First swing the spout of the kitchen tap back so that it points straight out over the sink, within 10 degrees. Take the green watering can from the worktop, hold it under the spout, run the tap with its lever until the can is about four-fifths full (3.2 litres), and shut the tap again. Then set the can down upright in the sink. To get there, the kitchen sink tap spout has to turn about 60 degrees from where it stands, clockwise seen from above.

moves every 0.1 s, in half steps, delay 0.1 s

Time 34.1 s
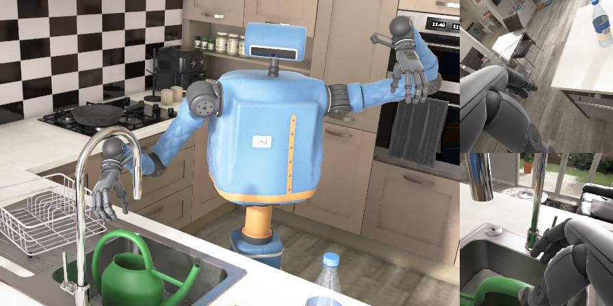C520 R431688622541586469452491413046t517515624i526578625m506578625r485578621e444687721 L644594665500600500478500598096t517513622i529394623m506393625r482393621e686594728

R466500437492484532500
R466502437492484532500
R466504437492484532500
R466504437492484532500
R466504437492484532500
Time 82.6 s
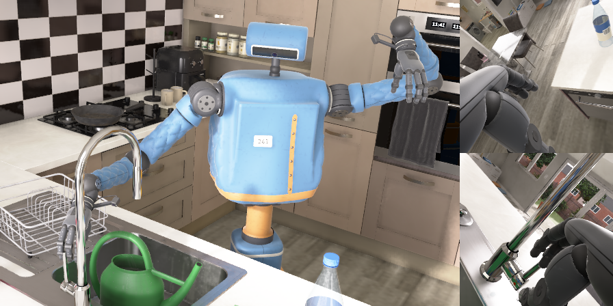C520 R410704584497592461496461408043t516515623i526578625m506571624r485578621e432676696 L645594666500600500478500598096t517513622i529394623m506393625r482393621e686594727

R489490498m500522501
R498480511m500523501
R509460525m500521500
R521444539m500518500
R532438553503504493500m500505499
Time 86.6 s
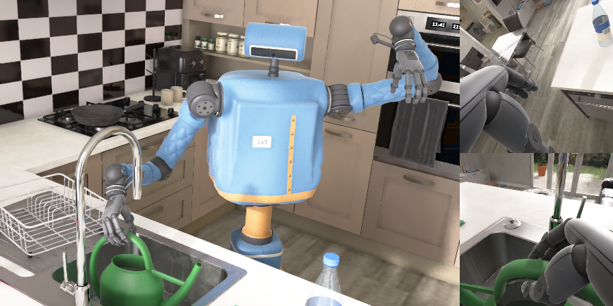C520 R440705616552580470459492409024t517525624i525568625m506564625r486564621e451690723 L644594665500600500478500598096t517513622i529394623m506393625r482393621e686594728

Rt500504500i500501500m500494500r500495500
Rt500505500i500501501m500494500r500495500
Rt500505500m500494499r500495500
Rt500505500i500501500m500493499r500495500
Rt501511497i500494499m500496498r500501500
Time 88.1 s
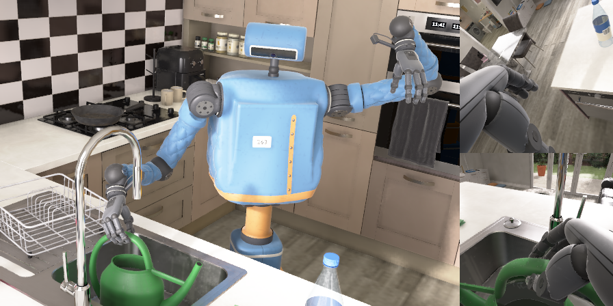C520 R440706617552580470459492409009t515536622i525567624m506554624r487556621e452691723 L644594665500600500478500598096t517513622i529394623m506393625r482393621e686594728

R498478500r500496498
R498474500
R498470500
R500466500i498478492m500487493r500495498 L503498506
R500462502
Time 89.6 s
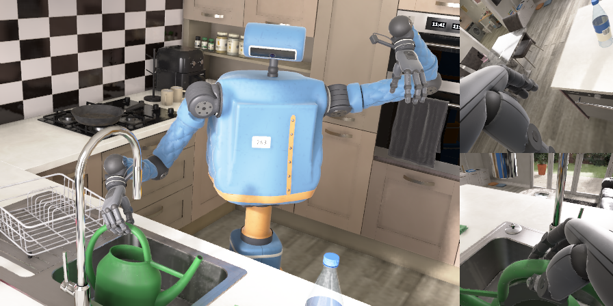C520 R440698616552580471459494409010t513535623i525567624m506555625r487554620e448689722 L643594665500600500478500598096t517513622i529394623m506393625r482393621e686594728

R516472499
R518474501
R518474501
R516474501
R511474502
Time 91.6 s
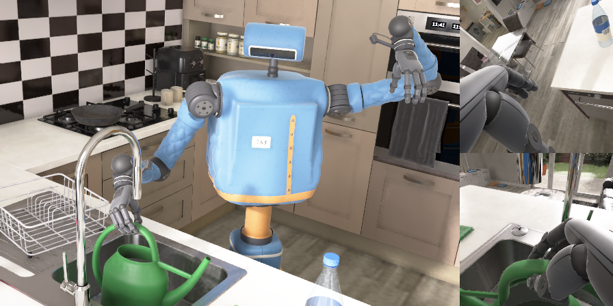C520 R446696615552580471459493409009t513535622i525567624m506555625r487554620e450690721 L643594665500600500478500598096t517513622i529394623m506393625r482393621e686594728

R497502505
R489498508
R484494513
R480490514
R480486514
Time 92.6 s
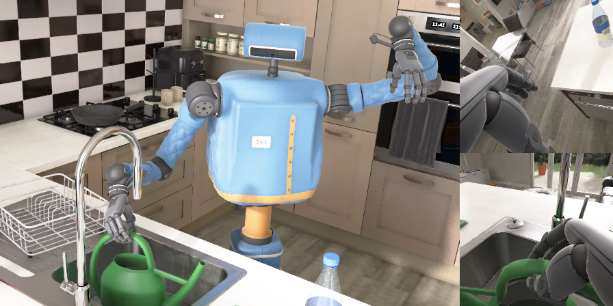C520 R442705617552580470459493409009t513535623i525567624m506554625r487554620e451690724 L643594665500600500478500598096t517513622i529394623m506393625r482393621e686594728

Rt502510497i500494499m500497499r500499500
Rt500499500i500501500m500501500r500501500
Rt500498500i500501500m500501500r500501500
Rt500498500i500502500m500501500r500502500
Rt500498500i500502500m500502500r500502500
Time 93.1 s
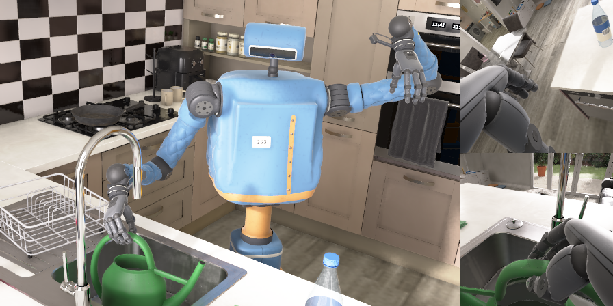C520 R442705617552580469459492409013t513533623i525569625m506556625r487556621e452690724 L643594665500600500478500598096t517513622i529394623m506393625r482393621e686594728

Rt501494500i501505500m500507499r500505500
Rt503487501i501510500m500518500r499513500
Rt503484501i501515500m500524498r498520500
Rt502489500i501510500m500522497r499514500
Rt501494500i500504500m500509499r499510500
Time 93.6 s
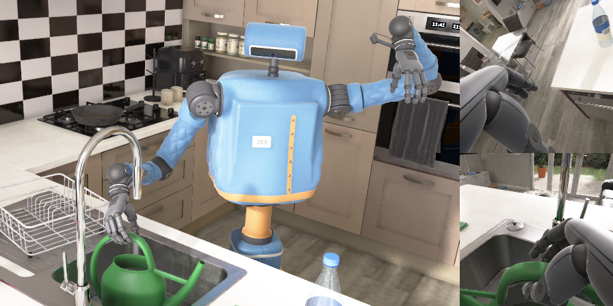C520 R442704616552579469459491409032t515524623i526576625m506568625r486565621e451690724 L644594665500600500478500598096t517513622i529394623m506393625r482393621e686594728

Rt501498500i500498500m500500501
Ri500496500m500496501
Ri500496500m500496501
Ri500496500m500498500
hold
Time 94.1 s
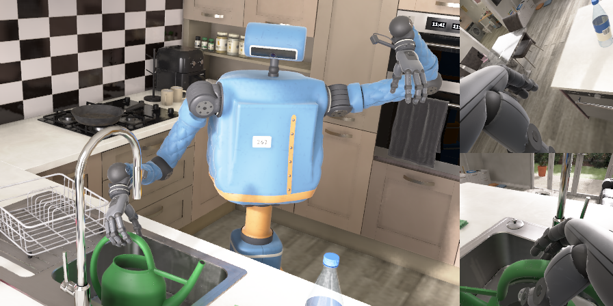C520 R443705617552580470459492409048t517515624i527580625m506579624r485578621e452690724 L644594665500600500478500598096t517513622i529394623m506393625r482393621e686594728

hold
hold
hold
R498498502
R496502503
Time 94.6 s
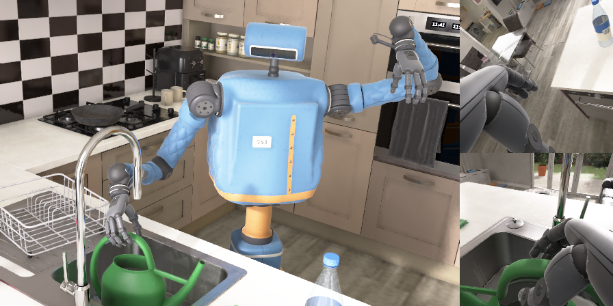C520 R443705617552580470459492409046t517515624i526578625m506578624r485578621e452690724 L644594665500600500478500598096t517513622i529394623m506393625r482393621e686594728

R494504501
hold
hold
hold
R493484507
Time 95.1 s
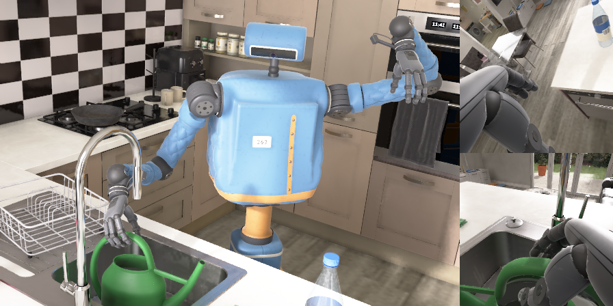C520 R442706617552580470459492409046t517515624i526578625m506578624r485578621e451690724 L644594665500600500478500598096t517513622i529394623m506393625r482393621e686594728

R484470513
R473458517e482490501
R465450523
R456450528
R448454536
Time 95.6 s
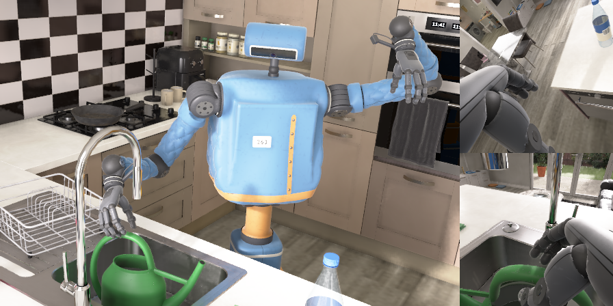C520 R437698620552580470459492409046t517515624i526578625m506578624r485578621e448688725 L644594665500600500478500598096t517513622i529394623m506393625r482393621e686594728

R435456544
R426456550
R430458549
R439464544
R455472533
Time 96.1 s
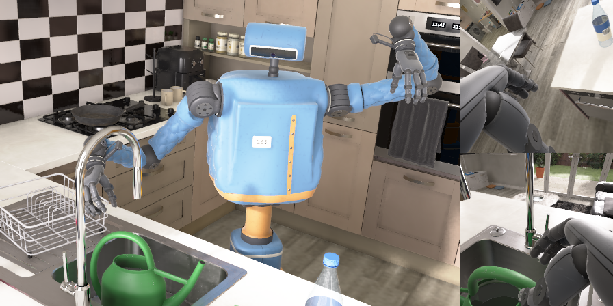C520 R419686632552580470459492409046t517515624i526578625m506578624r485578621e439681729 L644594665500600500478500598096t517513622i529394623m506393625r482393621e686594728

R471482521
R486490511
hold
hold
hold
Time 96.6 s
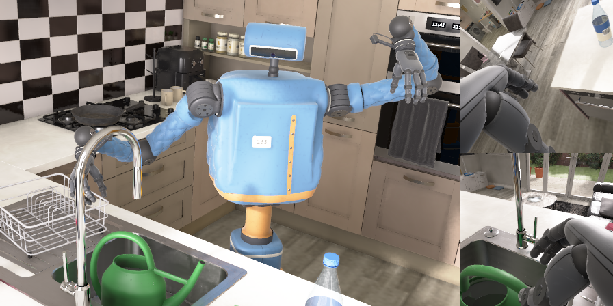C520 R412682636552580470459492409046t517515624i526578625m506578624r485578621e436678730 L644594665500600500478500598096t517513622i529394623m506393625r482393621e686594728

hold
hold
hold
hold
hold
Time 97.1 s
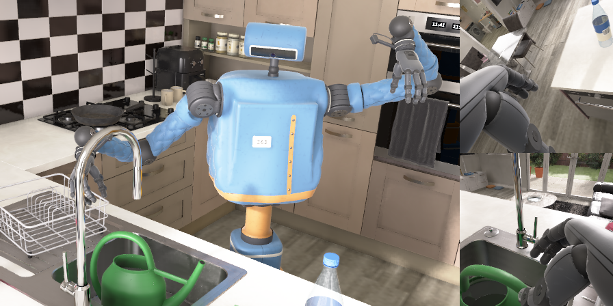C520 R412682636552580470459492409046t517515624i526578625m506578624r485578621e436678730 L644594665500600500478500598096t517513622i529394623m506393625r482393621e686594727

hold
hold
hold
hold
hold
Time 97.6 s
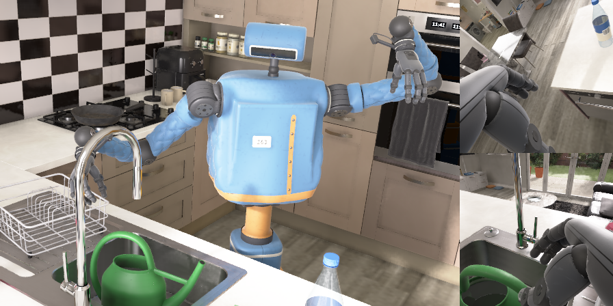C520 R412682636552580470459492409046t517515624i526578625m506578624r485578621e436678730 L644594665500600500478500598096t517513622i529394623m506393625r482393621e686594727

hold
hold
hold
hold
hold
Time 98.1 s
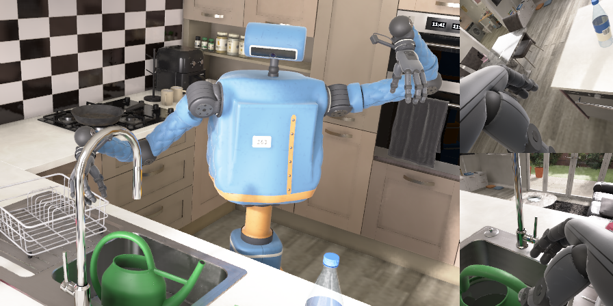C520 R412682636552580470459492409046t517515624i526578625m506578624r485578621e436678730 L644594665500600500478500598096t517513622i529394623m506393625r482393621e686594727

done
